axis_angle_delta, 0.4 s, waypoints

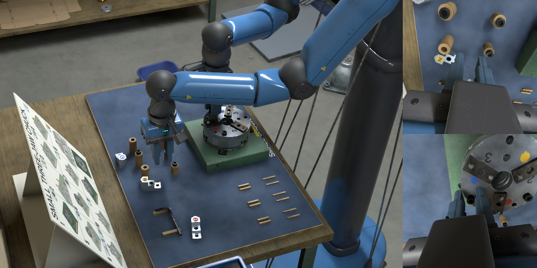R 373 -28 116, 0 0 -100, -18 98 0, 20. L 551 80 85, 0 0 -100, -100 0 0, 22. Base. Camera 933 1249 1250, -29 -69 -66, -93 35 4

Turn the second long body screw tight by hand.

right position: 1.5 0.3 0.0; rotation: 0.23 -0.97 0.04 0.5; gripper: 2.7
left position: 0.0 0.1 0.1; rotation: 0.00 -0.96 0.29 0.4
base: 0.0 0.0 0.0
